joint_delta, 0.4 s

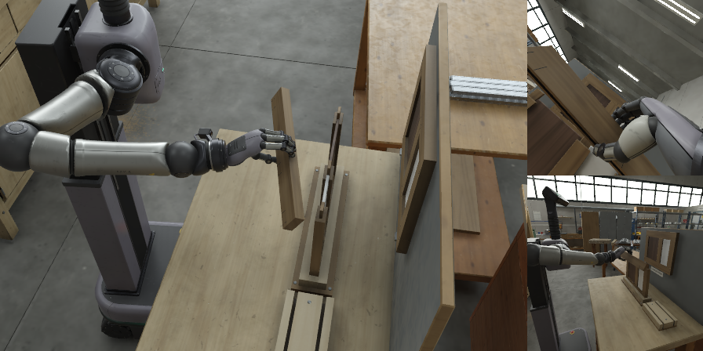R joints 62 120 109 134 -62 19 -14, 448 -321 1186, 83 20 -53, 54 -2 84, 40, tips 13 9 105, 17 61 106, 3 61 105, -11 61 102. Torso joints 825. Base. Camera 472 -1095 1969, -6 67 -74, 100 8 -1

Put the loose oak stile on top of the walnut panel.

R412264538472614859145485t500522496i500489497m501493499r500497499 B500500500
